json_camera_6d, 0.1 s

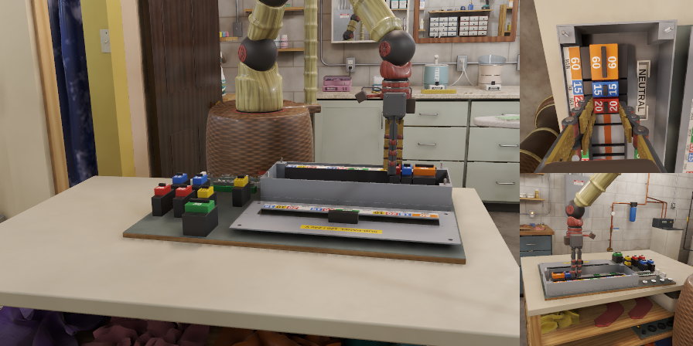R 325 -22 1330, 2 97 25, -26 25 -93, 40. Camera 410, -3 -97 -25
{"arm": {"position": [0.325, -0.022, 1.330], "rotation": [0.966, 0.045, -0.255, -0.258, 0.251, -0.933], "gripper": 0.040}}

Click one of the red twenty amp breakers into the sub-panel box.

{"arm": {"position": [0.326, -0.024, 1.328], "rotation": [0.966, 0.039, -0.257, -0.258, 0.249, -0.933], "gripper": 0.055}}
